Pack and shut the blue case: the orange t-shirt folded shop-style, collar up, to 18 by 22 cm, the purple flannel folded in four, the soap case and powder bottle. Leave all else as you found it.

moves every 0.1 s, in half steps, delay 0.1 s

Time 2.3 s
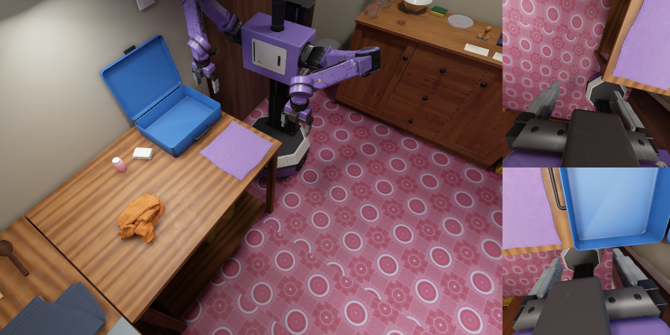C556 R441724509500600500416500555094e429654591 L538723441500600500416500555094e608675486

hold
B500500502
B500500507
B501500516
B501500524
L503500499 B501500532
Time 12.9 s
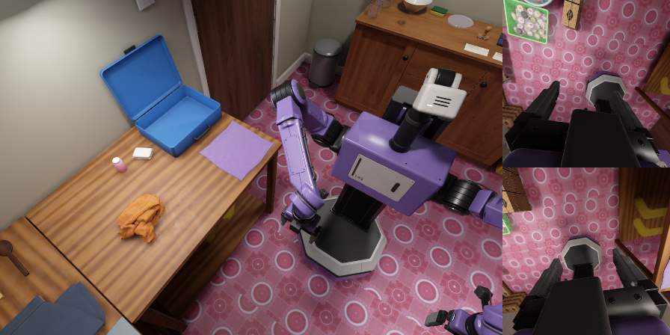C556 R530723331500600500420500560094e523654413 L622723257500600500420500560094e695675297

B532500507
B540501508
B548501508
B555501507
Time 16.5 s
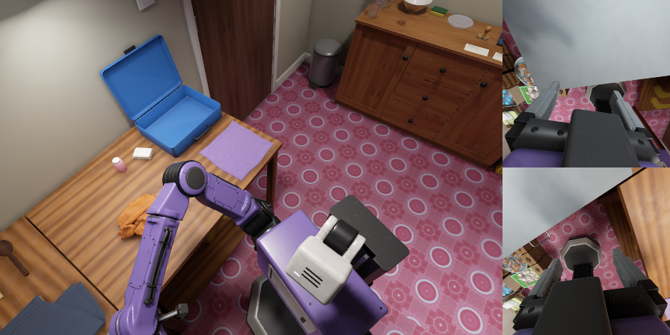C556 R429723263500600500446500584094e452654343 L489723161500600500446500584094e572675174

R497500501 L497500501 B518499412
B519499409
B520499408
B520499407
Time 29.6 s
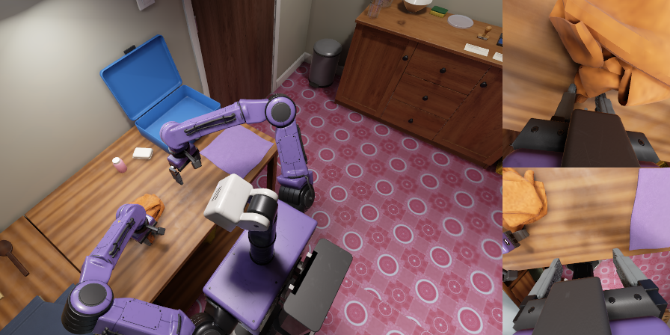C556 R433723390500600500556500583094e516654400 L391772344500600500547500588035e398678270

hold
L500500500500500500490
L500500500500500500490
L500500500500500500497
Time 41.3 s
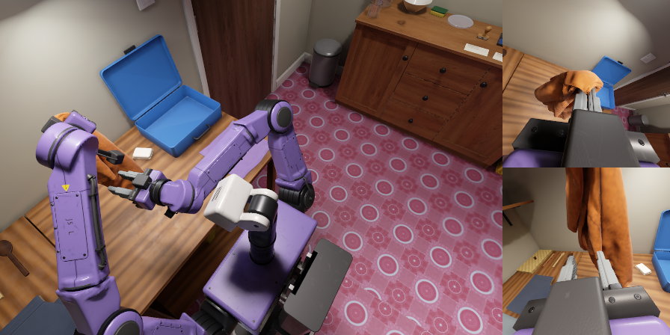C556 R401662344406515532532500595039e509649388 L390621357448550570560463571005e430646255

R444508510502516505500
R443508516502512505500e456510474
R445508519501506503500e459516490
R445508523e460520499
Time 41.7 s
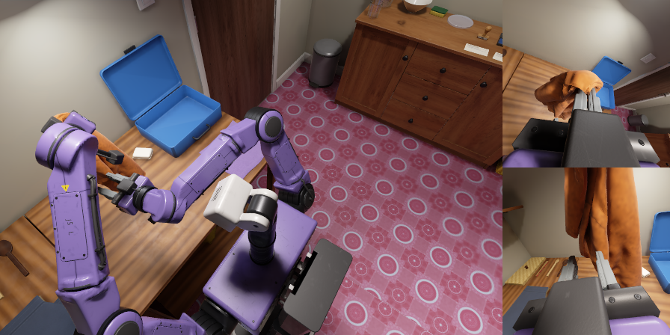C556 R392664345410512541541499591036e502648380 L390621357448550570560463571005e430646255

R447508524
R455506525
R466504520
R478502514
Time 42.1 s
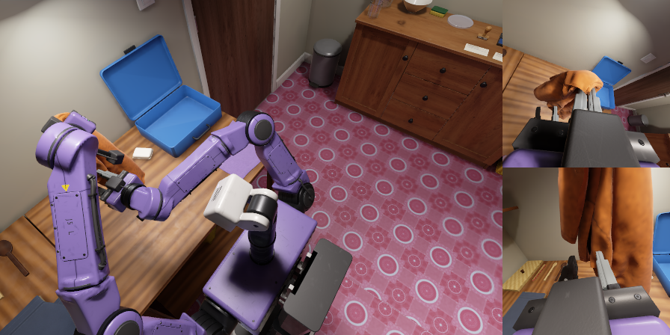C556 R383665349410512542542500591036e496651380 L390621357448550570560463571005e430646255

hold
hold
hold
hold
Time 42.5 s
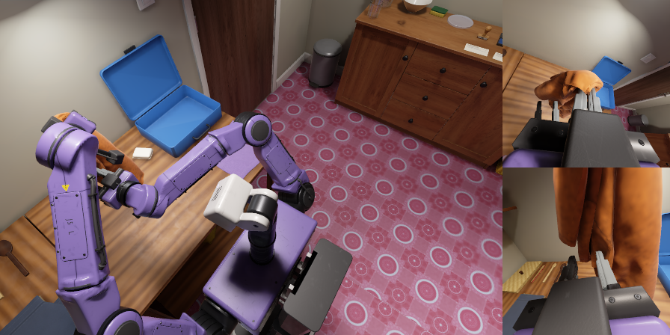C556 R381665350410512542542500591036e495652381 L390621357448550570560463571005e430646255

hold
hold
hold
hold
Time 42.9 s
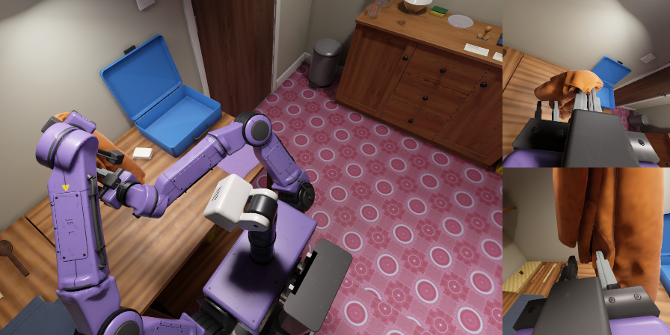C556 R381665350410512542542500591036e495652381 L390621357448550570560463571005e430646255

hold
hold
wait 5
R493500502
R484500503500500500503
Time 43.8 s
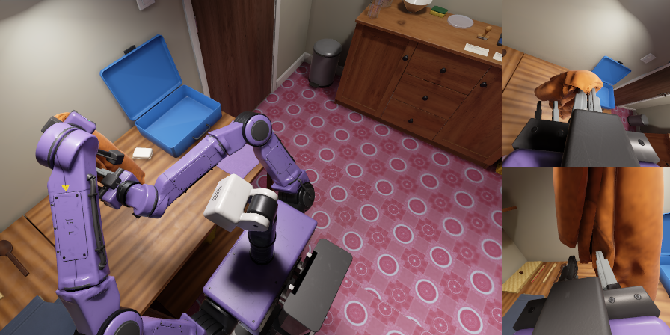C556 R381665350410512542542500591036e495652381 L390621357448550570560463571005e430646255

R478502503
R477502505
R484502503
hold
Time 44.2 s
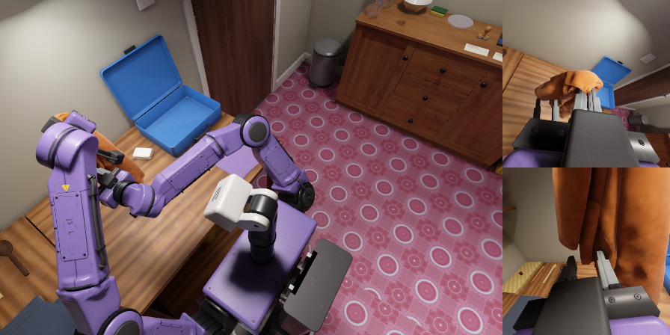C556 R378665351410512542542500591039e493653380 L390621357448550570560463571005e430646255

R497500501
R500500500500500500489
hold
hold
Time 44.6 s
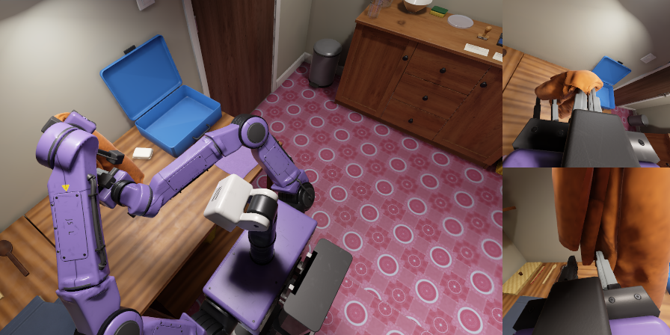C556 R377666351410512542542500591028e492653380 L390621357448550570560463571005e430646255

hold
R500498500500500500482
hold
R500500500500500500495
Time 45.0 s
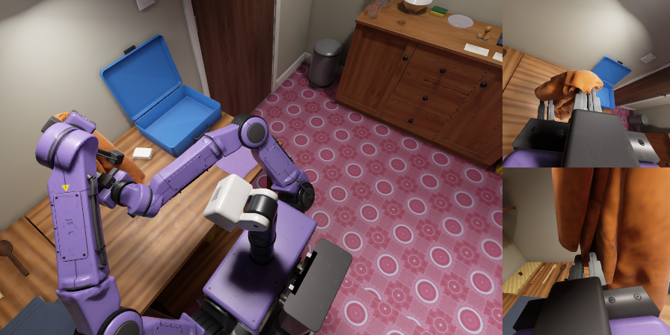C556 R377666351410512542542500591010e492653380 L390621357448550570560463571005e430646255

R500500500500500500495
hold
hold
hold
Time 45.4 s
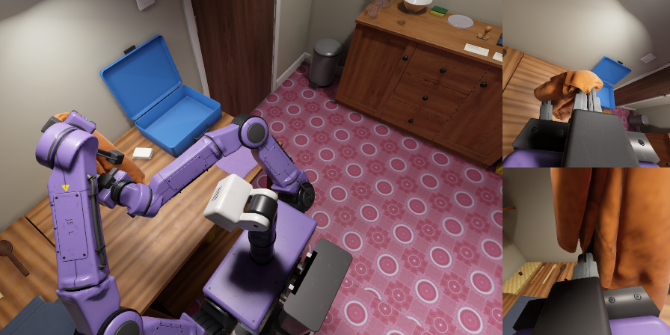C556 R377666351410512542542500591003e492653380 L390621357448550570560463571005e430646255

hold
hold
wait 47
R515496499503496497500 L494500494499504502500
R530494498507494492500e522494521 L486502487499506504500
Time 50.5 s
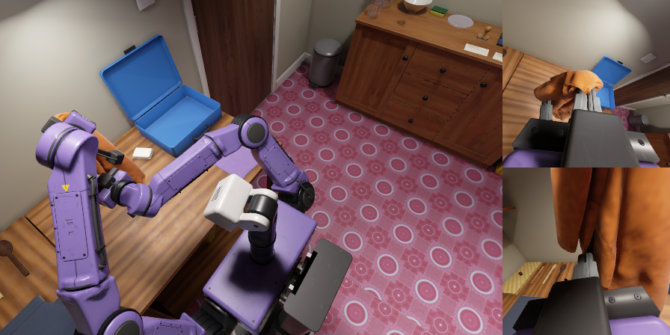C556 R377666351410512542542500591003e492653380 L390621357448550570560463571005e430646255

R553486495514490484500e540488531 L472504477498512506500
R570482495521486478500e553486537 L464506468499516508500
R580476494526482473500e562484541 L458510464499520508500
R582474497528480469500e564488541 L456512461499522510500
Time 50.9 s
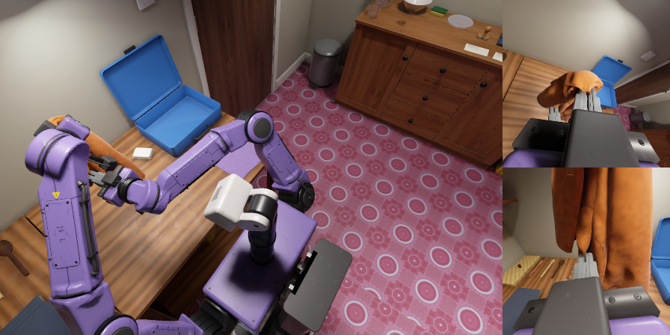C556 R383664351409516538538492592003e497652383 L387621355451549572564465568005e427648252

R578470500530480470500e559492542 L458514462499522510500
R570470505530480468500e552498539 L464516464499522510500
R559468514530480468500 L471518469499522510500
R546466520528480468500 L478520473499522510500
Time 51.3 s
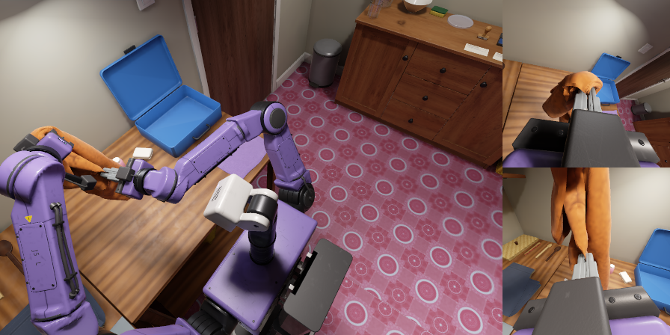C556 R395660350408525532525472593003e507650390 L380623349457547577574469560005e420652245

R533462526528480468500 L485522476499522510500
R525456532528480468500 L491524478496522511500
R522452535530480468500 L493526478496524511500
R518450538530480468500 L497528480496524511500
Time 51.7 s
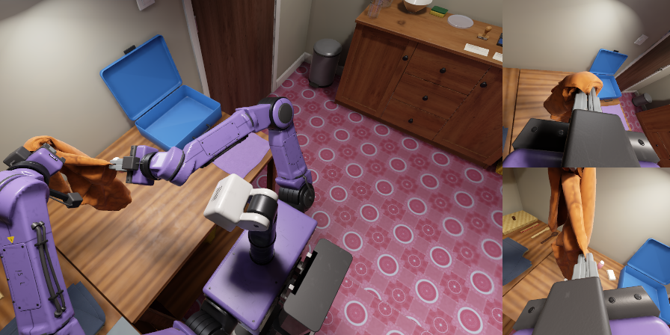C556 R402654354411536527509455589003e512651394 L377627345463545581582474552005e416657240

R516446539530480468500e490508505 L498530480499524510500
R511446540530480468500 L500534481499524510500
R510446537530480468500 L502536484499524510500
R509450535530480468500 L503540484499524510500
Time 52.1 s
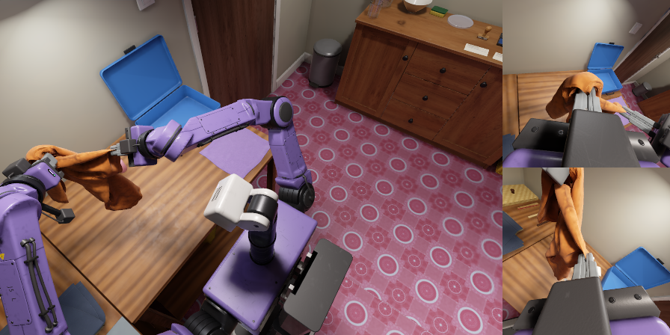C556 R404646360415547524490441580003e511652396 L376632341471544585589480541004e412662235

R508454532530480468500 L505542487499524510500
R508456530530480470500 L508546490498524512500
R507462528530482470500 L513556498495526513500
R508466526529482472500 L520564509497530514500e474542483
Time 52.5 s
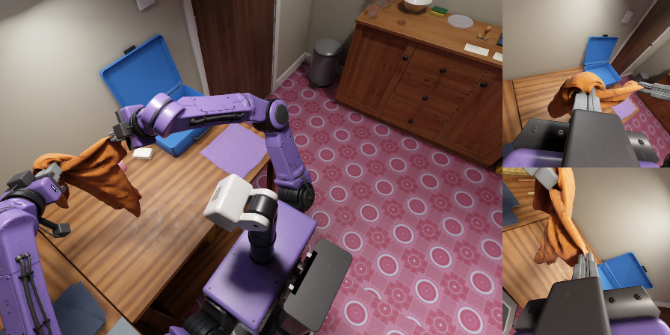C556 R406638365422558523471433568003e507652392 L377638339479544588595486529004e409668230

R507470522526484473500 L528572523497530514500e474542489
R506476519523484476500 L533574533497530514500
R504480514521486478500 L537574540498528512500
R502484511519488481500 L540572544496526511500
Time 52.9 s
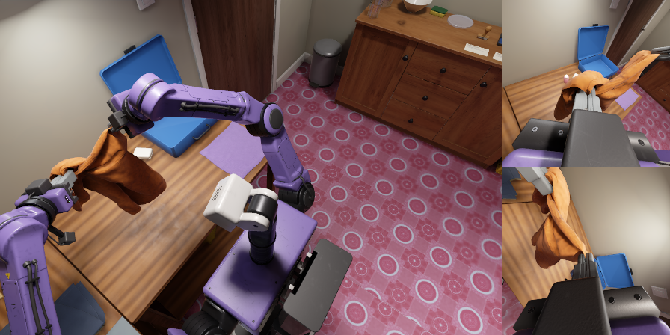C556 R407633369429566525454430555003e503650386 L380649342489544589599494515004e406674228

R503488510516490484500 L535562540497520509500
R502492507512494489500 L529550531497516508500
L519530519
R502498501503498497500 L511516510
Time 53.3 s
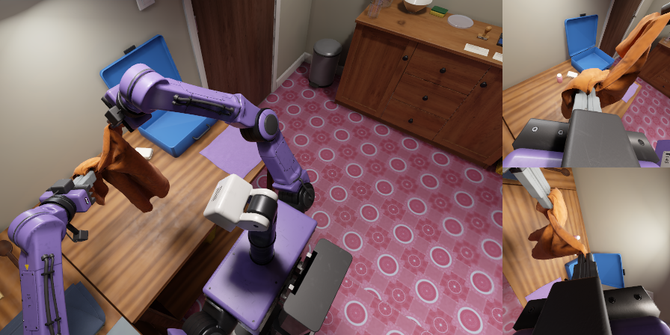C556 R407631371434570527444430545003e500650381 L386659348498545589600499503004e403677229

hold
hold
hold
hold
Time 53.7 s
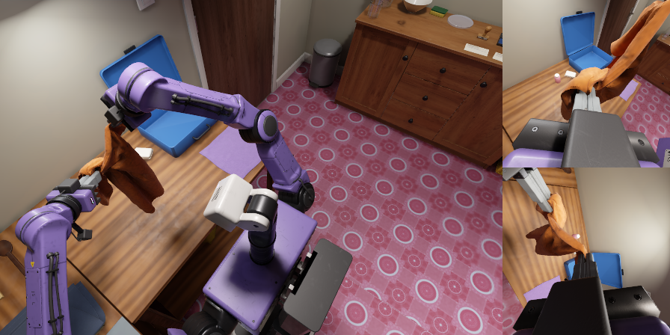C556 R407631371435571528443430543003e499650380 L387661349499545589600500501004e403678229

hold
hold
hold
hold
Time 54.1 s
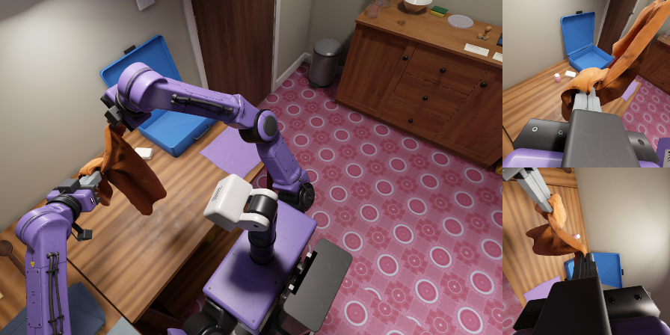C556 R407631371435571528443430544003e499650380 L387661349499545589600500501004e403678229

hold
hold
hold
hold
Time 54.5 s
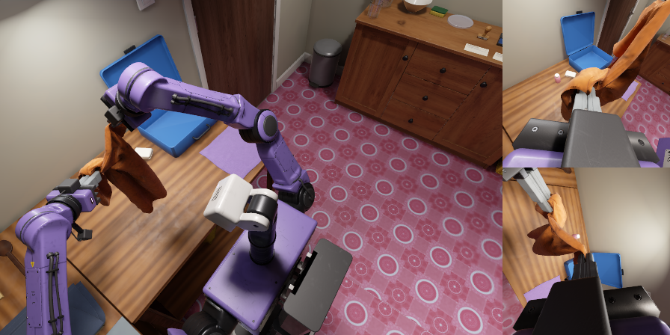C556 R407631371435571528443430544003e499650380 L387661349499545589600500501004e403678229

hold
hold
hold
R500500500
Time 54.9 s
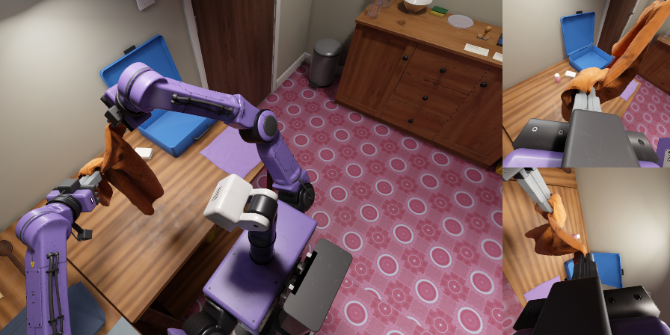C556 R407631371435571528443430544003e499650380 L387661349499545589600500501004e403678229

hold
hold
hold
hold
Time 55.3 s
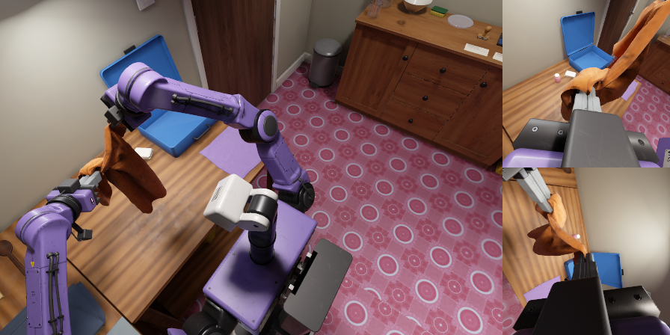C556 R407631371435571528443430544003e499650380 L387661349499545589600500501004e403678229

hold
hold
hold
hold
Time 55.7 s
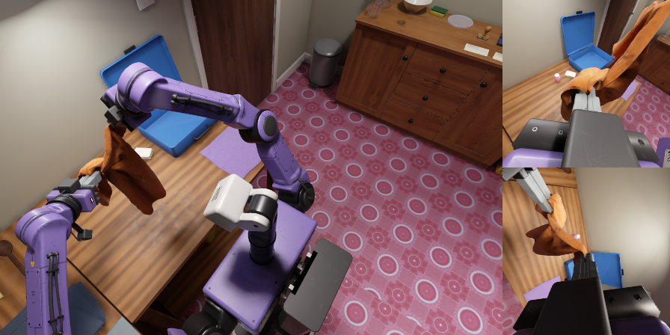C556 R407631371435571528443430544003e499650380 L387661349499545589600500501004e403678229

hold
hold
hold
hold
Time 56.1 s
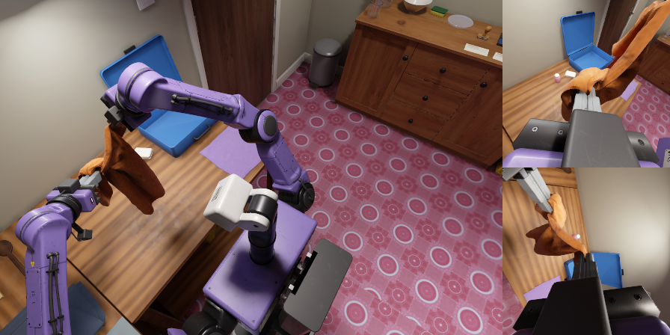C556 R407631371435571528443430544003e499650380 L387661349499545589600500501004e403678229

hold
hold
hold
hold
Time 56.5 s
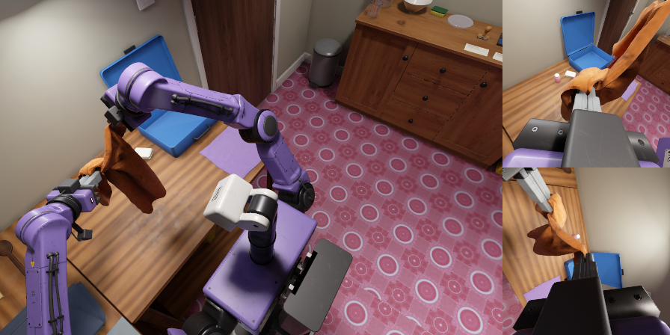C556 R407631371435571528443430544003e499650380 L387661349499545589600500501004e403678229

hold
hold
hold
hold
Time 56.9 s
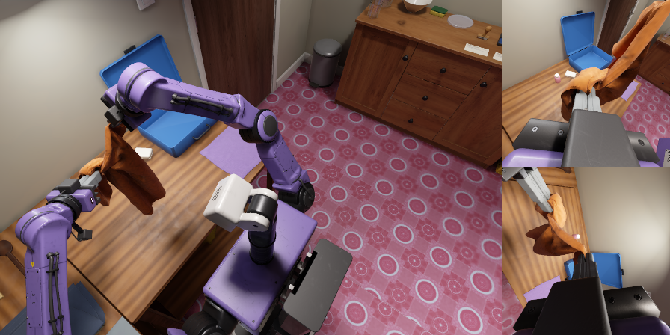C556 R407631371435571528443430544003e499650380 L387661349499545589600500501004e403678229

hold
hold
hold
hold
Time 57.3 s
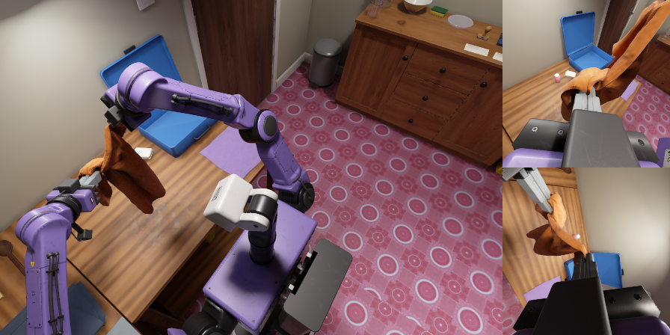C556 R407631371435571528443430544003e499650380 L387661349499545589600500501004e403678229

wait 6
L500500500502500501524
hold
hold
hold
L500500500500500500523
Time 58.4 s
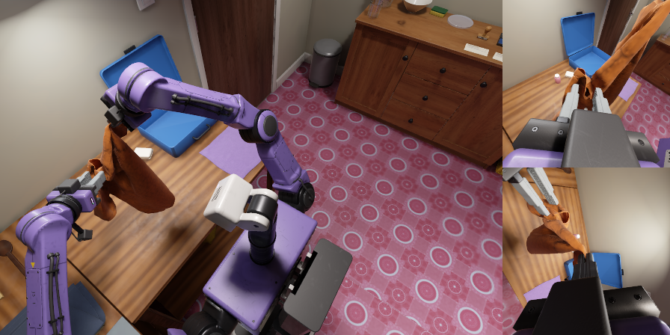C556 R407631371435571528443430544003e499650380 L387661349499545589600500501028e403678229

hold
L501498498500500500505
L501490490
L502482475
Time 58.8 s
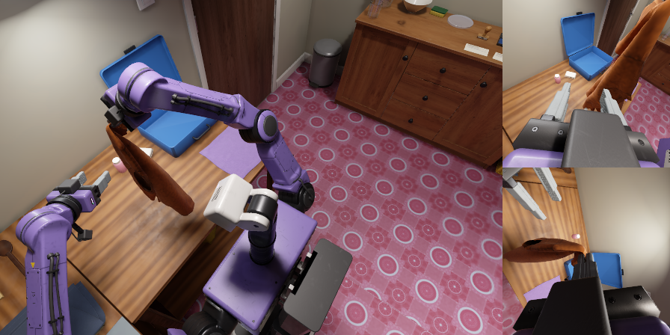C556 R407631371435571528443430544003e499650380 L387661349499545589600500501056e403678229

L502472452
L501472430498502499500
L497490416498504499500
L492516413496508501500
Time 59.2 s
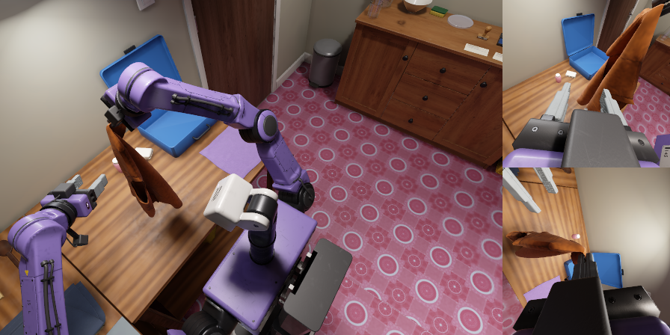C556 R407631371435571527443430544003e499650380 L387658344499545589600500501056e404678226

L489544418496510501500
L486562425496512501500
L488578437496510501500
L491586446496510501500
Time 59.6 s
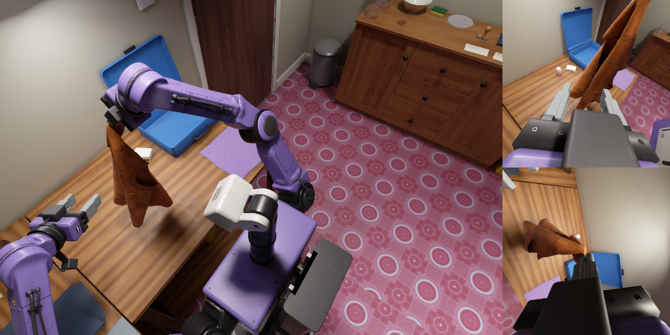C556 R407631371435571527443430544003e499650380 L386662330503546589600501497056e406685217

L500594458496510501500
L507598467494512500500
L514600477494512500500
L518600485494512500500
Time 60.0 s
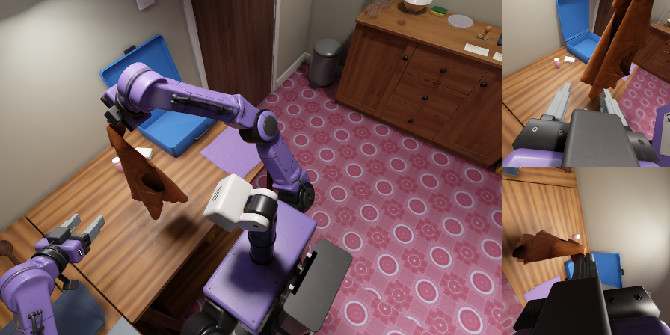C556 R407631371435571527443430544003e499650380 L385676323507548587600501491056e408695209

L522602493494512500500
L522602497496512501500
L525602502496512501500
L527598507496510501500
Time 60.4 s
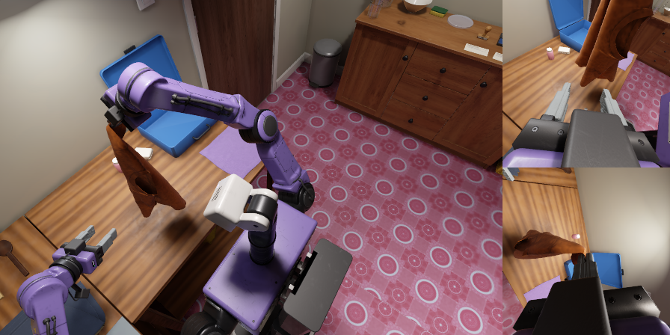C556 R407631371435571527443430544003e499650380 L388692321513550585599501485056e410701205

L526584511496508499500
L523568512496508499500
L516544510
hold
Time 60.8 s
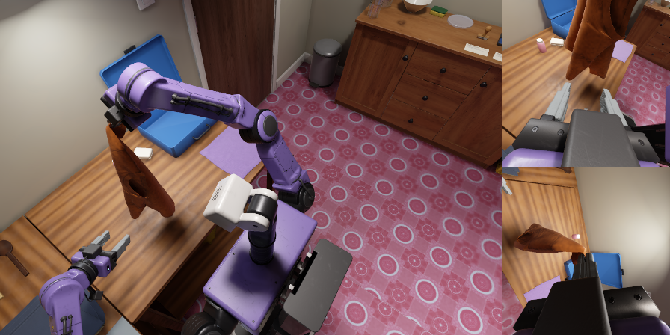C556 R407631371435571527443430544003e499650380 L391706322517552584598500480056e412705203

hold
hold
hold
hold
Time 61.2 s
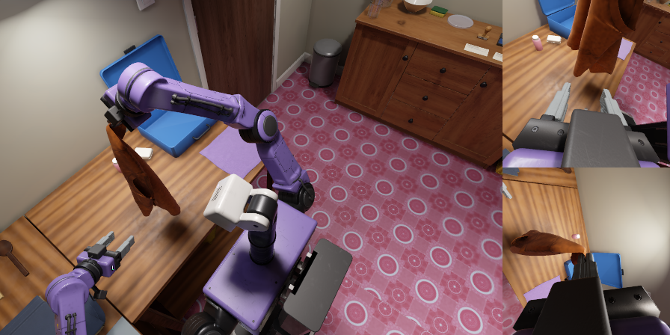C556 R407631371435571528443430544003e499650380 L393709323518552583598500479056e412706203

hold
hold
hold
hold
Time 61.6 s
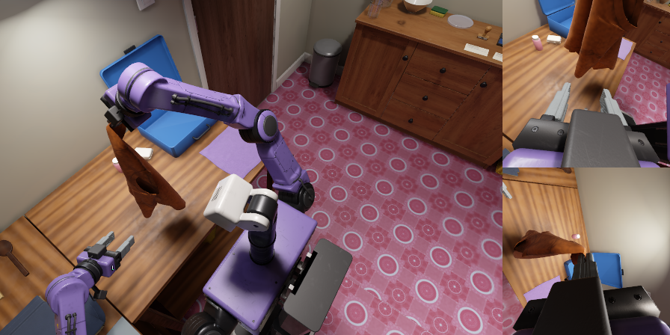C556 R407631371435571528443430544003e499650380 L392709323518552583598500479056e412706203

hold
hold
hold
hold
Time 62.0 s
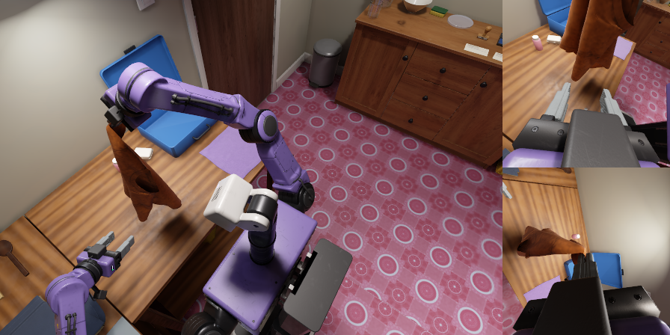C556 R407631371435571528443430544003e499650380 L392709323518552583598500479056e412706203

hold
hold
hold
hold
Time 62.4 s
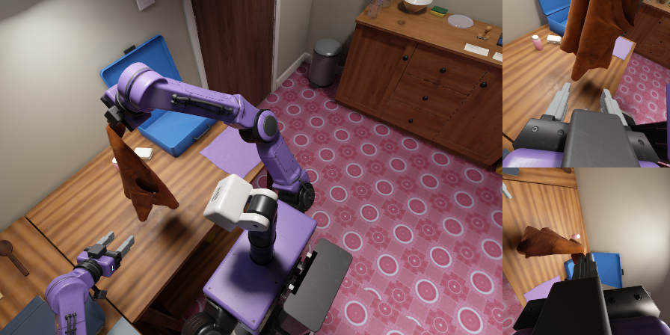C556 R407631371435571528443430544003e499650380 L392709323518552583598500479056e412706203

hold
hold
hold
hold
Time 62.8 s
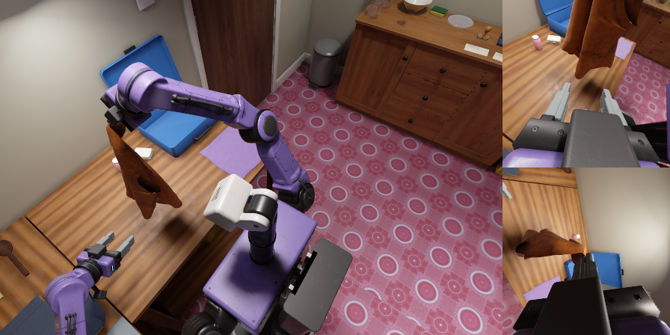C556 R407631371435571528443430544003e499650380 L392709323518552583598500479056e412706203

hold
hold
hold
hold
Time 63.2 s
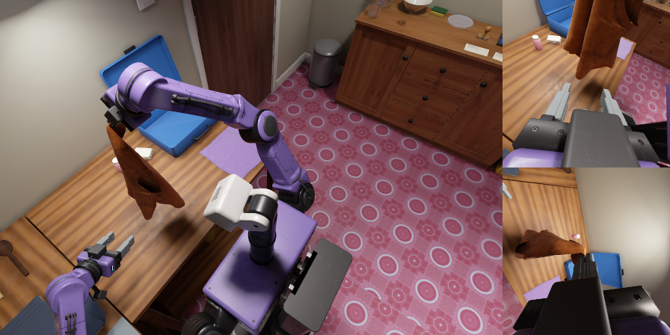C556 R407631371435571528443430544003e499650380 L392709323518552583598500479056e412706203

hold
hold
hold
hold
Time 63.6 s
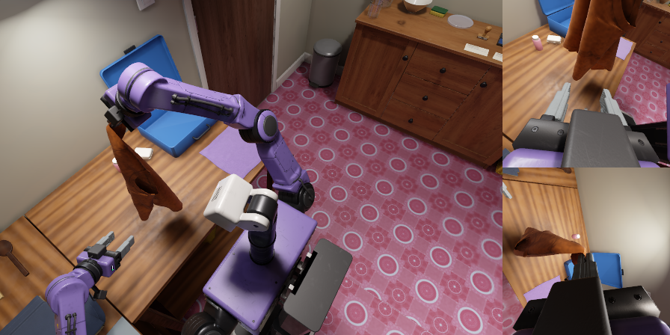C556 R407631371435571528443430544003e499650380 L392709323518552583598500479056e412706203

hold
hold
hold
hold
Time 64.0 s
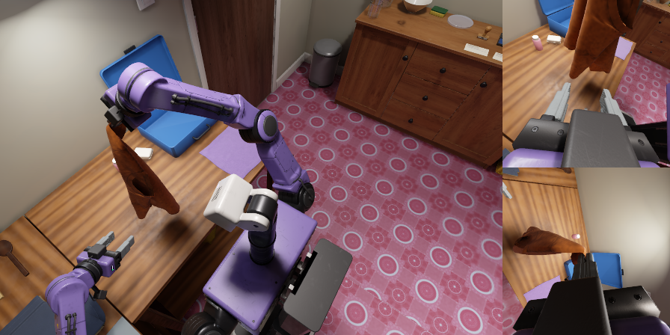C556 R407631371435571528443430544003e499650380 L392709323518552583598500479056e412706203

hold
hold
hold
hold
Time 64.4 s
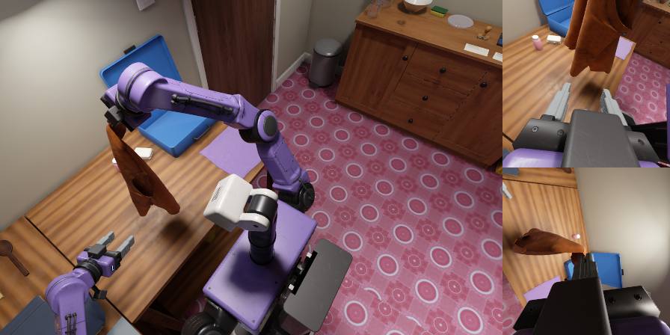C556 R407631371435571528443430544003e499650380 L392709323518552583598500479056e412706203

hold
hold
hold
hold
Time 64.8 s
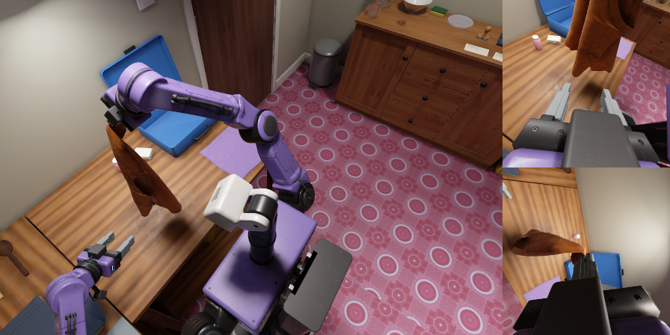C556 R407631371435571528443430544003e499650380 L392709323518552583598500479056e412706203

hold
hold
hold
hold
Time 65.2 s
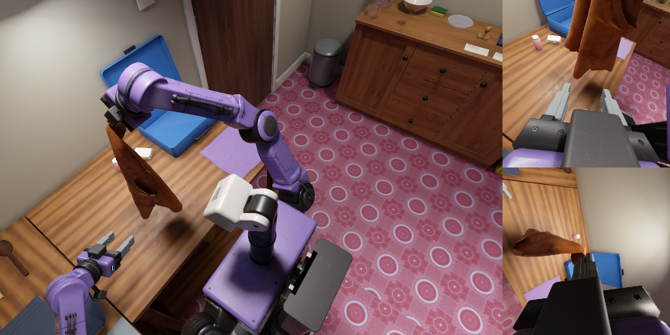C556 R407631371435571528443430544003e499650380 L392709323518552583598500479056e412706203

hold
hold
hold
hold
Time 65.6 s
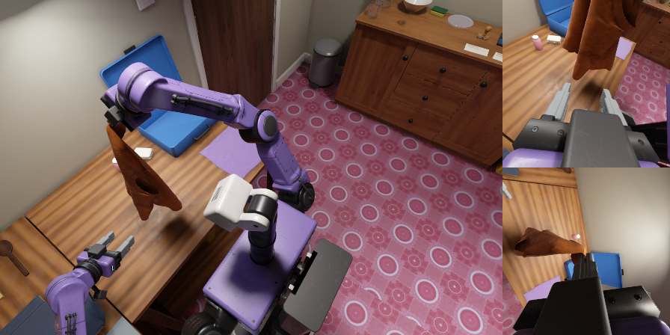C556 R407631371435571528443430544003e499650380 L392709323518552583598500479056e412706203

hold
hold
hold
hold
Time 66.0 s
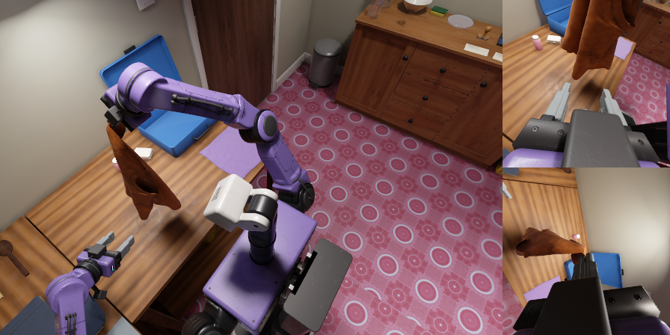C556 R407631371435571528443430544003e499650380 L392709323518552583598500479056e412706203

hold
hold
hold
hold
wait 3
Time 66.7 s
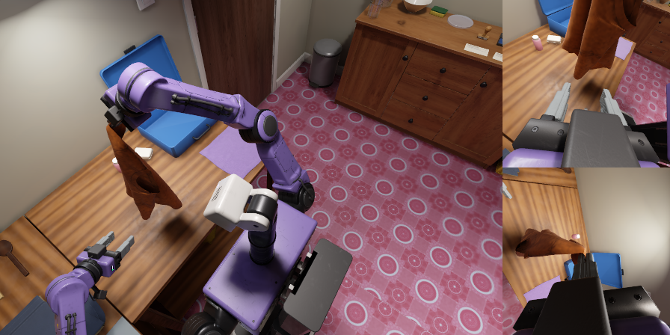C556 R407631371435571528443430544003e499650380 L392709323518552583598500479056e412706203

hold
hold
hold
hold
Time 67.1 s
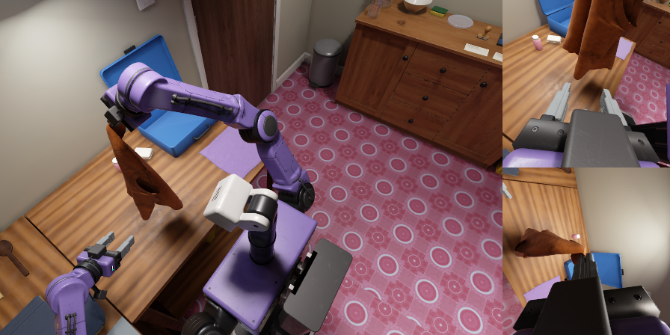C556 R407631371435571528443430544003e499650380 L392709323518552583598500479056e412706203

hold
hold
hold
hold
